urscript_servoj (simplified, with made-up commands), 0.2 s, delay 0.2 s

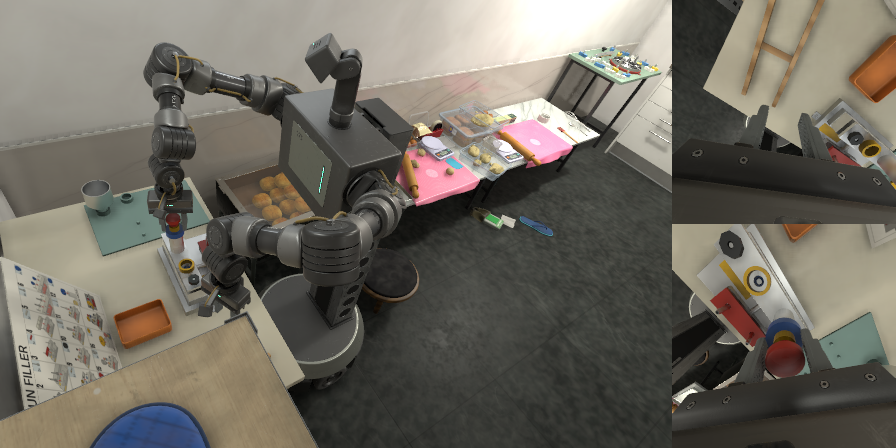R joints 114 8 -114 99 -67 19 110, 511 -75 204, 1 0 -100, 94 -34 1, 45. L joints 122 31 -127 115 -62 17 -166, 488 253 201, 0 0 -100, 43 -90 0, 41. Torso joints 735. Base. Camera 684 779 1118, -48 -52 -71, -83 53 17
right: servoj([1.9859, 0.1479, -1.9848, 1.7353, -1.1625, 0.3384, 1.9149])
right: rq_move(152)
left: servoj([2.1265, 0.5481, -2.2225, 2.0020, -1.0735, 0.2901, -2.8986])
left: rq_move(161)
set_torso([0.735])
set_base([0.000, 0.000, 0.0000])

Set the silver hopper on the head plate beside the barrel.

right: servoj([2.0287, 0.1529, -1.9611, 1.7192, -1.1919, 0.4007, 1.8953])
right: rq_move(117)
left: servoj([2.1254, 0.5477, -2.2229, 1.9997, -1.0732, 0.2902, -2.9002])
